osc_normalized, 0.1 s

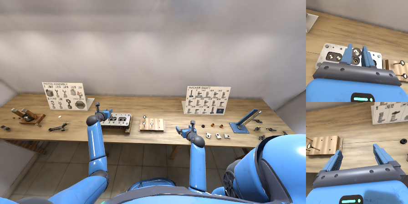R 461 -307 168, 76 -4 -65, -5 -100 0, 94. L 670 276 230, 80 -12 -59, -15 -99 0, 30. Base. Camera 108 -11 906, 66 -10 -74, -15 -99 0

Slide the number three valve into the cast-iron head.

[0.000, 0.000, 0.000, 0.000, 0.000, 0.000, -1.00, 0.003, 0.036, -0.026, 0.000, 0.000, 0.000, 0.57, 0.000, 0.000, 0.000]
